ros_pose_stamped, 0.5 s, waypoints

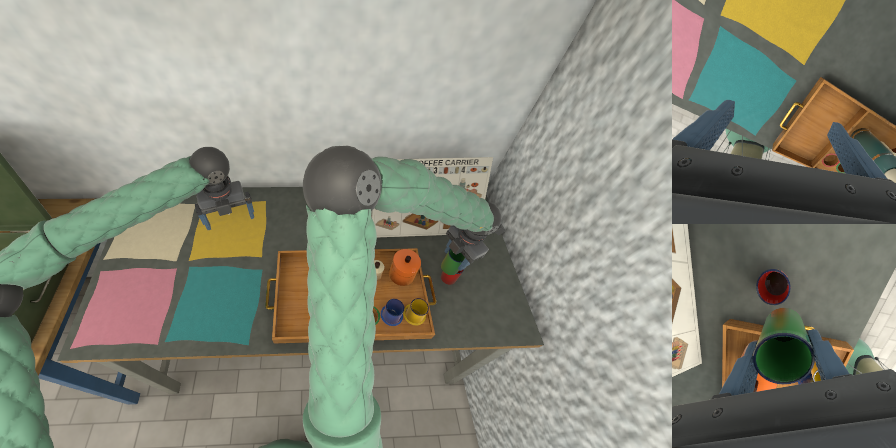R 462 -752 1018, 1 0 -100, -99 -13 -1, 55. L 737 -145 1126, 0 0 -100, 0 -100 0, 110. Base. Camera 120 -213 1902, 53 -22 -82, -34 -94 3
right_pose: {position: {x: 0.4618, y: -0.7525, z: 1.0178}, orientation: {x: -0.750, y: 0.661, z: -0.005, w: 0.002}}
right_gripper: {position: 0.0552}
left_pose: {position: {x: 0.7371, y: -0.1454, z: 1.1262}, orientation: {x: -1.000, y: 0.000, z: 0.001, w: 0.001}}
left_gripper: {position: 0.1100}
base: {forward: 0.0000, left: 0.0000, turn_left: 0.000}

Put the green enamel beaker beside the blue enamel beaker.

right_pose: {position: {x: 0.4005, y: -0.6747, z: 1.0216}, orientation: {x: -0.750, y: 0.661, z: -0.001, w: 0.000}}
right_gripper: {position: 0.0452}
left_pose: {position: {x: 0.7368, y: -0.1455, z: 1.1268}, orientation: {x: -1.000, y: 0.000, z: 0.001, w: 0.001}}
base: {forward: 0.0000, left: 0.0001, turn_left: 0.000}
